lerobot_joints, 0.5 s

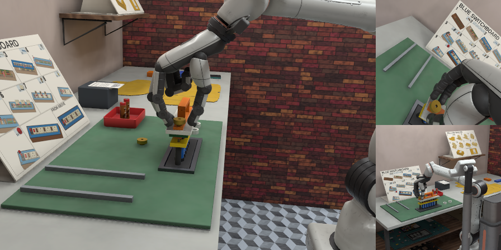R joints -13 -13 98 -28 71 -5, 541 102 131, -2 0 -100, 100 1 -2, 29, tips 21 40 177, 34 89 178, 9 90 178, -14 60 83, -31 58 75. Torso joints 196. Base. Camera 439 895 368, 10 -95 -30, -99 -12 4
{"j1.pos": -12.7, "j2.pos": -13.4, "j3.pos": 98.3, "j4.pos": -27.9, "j5.pos": 70.6, "j6.pos": -5.4, "grip.pos": 21, "thumb_x.pos": 20.8, "thumb_y.pos": 39.8, "thumb_z.pos": 176.9, "index_x.pos": 34.0, "index_y.pos": 89.4, "index_z.pos": 177.8, "middle_x.pos": 8.9, "middle_y.pos": 90.0, "middle_z.pos": 177.7, "ring_x.pos": -13.9, "ring_y.pos": 60.0, "ring_z.pos": 82.6, "little_x.pos": -30.9, "little_y.pos": 57.7, "little_z.pos": 75.0, "t1.pos": 195.6, "forward.pos": 0.0, "left.pos": 0.0, "turn_left.pos": 0.0}

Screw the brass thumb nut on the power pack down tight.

{"j1.pos": -0.5, "j2.pos": -9.2, "j3.pos": 94.5, "j4.pos": 1.3, "j5.pos": 77.2, "j6.pos": -62.0, "grip.pos": 22, "thumb_x.pos": 21.0, "thumb_y.pos": 40.2, "thumb_z.pos": 176.9, "index_x.pos": 34.0, "index_y.pos": 90.9, "index_z.pos": 177.8, "middle_x.pos": 8.9, "middle_y.pos": 91.1, "middle_z.pos": 177.8, "ring_x.pos": -13.8, "ring_y.pos": 57.8, "ring_z.pos": 89.3, "little_x.pos": -30.8, "little_y.pos": 56.7, "little_z.pos": 82.3, "t1.pos": 195.6, "forward.pos": 0.0, "left.pos": 0.0, "turn_left.pos": 0.0}
